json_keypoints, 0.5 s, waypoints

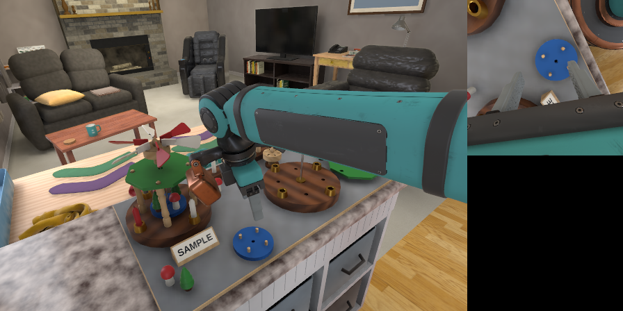R 490 -80 978, -8 -16 -98, -88 48 0, 67. Camera 177 256 1350, 64 -60 -48, -70 -71 -5
{"arm": {"points": [500.3, -60.7, 1096.3, 528.2, -100.4, 978.3, 452.2, -58.6, 978.2]}}

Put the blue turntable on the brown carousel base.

{"arm": {"points": [492.7, -18.6, 1048.5, 525.2, -55.2, 930.7, 444.1, -24.2, 930.7]}}
